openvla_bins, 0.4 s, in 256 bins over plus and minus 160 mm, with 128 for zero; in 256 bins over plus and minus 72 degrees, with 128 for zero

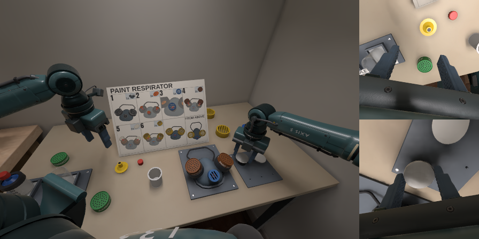R 259 150 564, 0 79 61, 80 37 -47, 50. L -266 69 453, 0 77 63, 94 22 -27, 66. Base. Head 23 38. Camera 1353, 0 -78 -62

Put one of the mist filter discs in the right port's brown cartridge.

100 106 93 123 115 144 110 128 128 128 128 128 128 153 128 128 128 128 128
